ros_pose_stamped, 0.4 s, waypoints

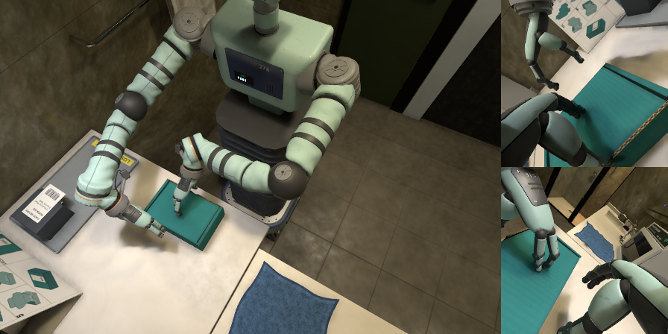R 579 -74 938, -8 1 -100, 8 100 0, 68, tips 12 -1 104, 18 79 105, 4 79 106. L 457 -46 901, 0 1 -100, -100 -3 0, 81, tips 13 11 103, 18 -86 105, 4 -87 106. Base. Camera 660 331 1757, -41 -26 -87, -50 86 -2
right_pose: {position: {x: 0.5792, y: -0.0737, z: 0.9376}, orientation: {x: -0.038, y: -0.999, z: -0.001, w: 0.039}}
right_gripper: {position: 0.0680}
right_thumb: {thumb_x: 0.0122, thumb_y: -0.0012, thumb_z: 0.1043}
right_index: {index_x: 0.0176, index_y: 0.0794, index_z: 0.1052}
right_middle: {middle_x: 0.0037, middle_y: 0.0793, middle_z: 0.1055}
left_pose: {position: {x: 0.4571, y: -0.0462, z: 0.9014}, orientation: {x: -0.717, y: 0.697, z: 0.003, w: 0.001}}
left_gripper: {position: 0.0806}
left_thumb: {thumb_x: 0.0129, thumb_y: 0.0106, thumb_z: 0.1032}
left_index: {index_x: 0.0177, index_y: -0.0856, index_z: 0.1054}
left_middle: {middle_x: 0.0038, middle_y: -0.0874, middle_z: 0.1056}
base: {forward: 0.0000, left: 0.0000, turn_left: 0.000}

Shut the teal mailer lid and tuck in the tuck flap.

right_pose: {position: {x: 0.5684, y: -0.1147, z: 0.9576}, orientation: {x: -0.137, y: -0.989, z: -0.058, w: 0.021}}
right_gripper: {position: 0.0401}
right_thumb: {thumb_x: 0.0123, thumb_y: 0.0139, thumb_z: 0.1044}
right_index: {index_x: 0.0176, index_y: 0.0638, index_z: 0.1052}
right_middle: {middle_x: 0.0038, middle_y: 0.0644, middle_z: 0.1056}
left_pose: {position: {x: 0.4633, y: -0.0369, z: 0.9314}, orientation: {x: -0.681, y: 0.732, z: 0.008, w: -0.004}}
left_gripper: {position: 0.0733}
left_thumb: {thumb_x: 0.0129, thumb_y: 0.0028, thumb_z: 0.1042}
left_index: {index_x: 0.0177, index_y: -0.0790, index_z: 0.1054}
left_middle: {middle_x: 0.0039, middle_y: -0.0796, middle_z: 0.1054}
base: {forward: -0.0001, left: 0.0000, turn_left: 0.000}
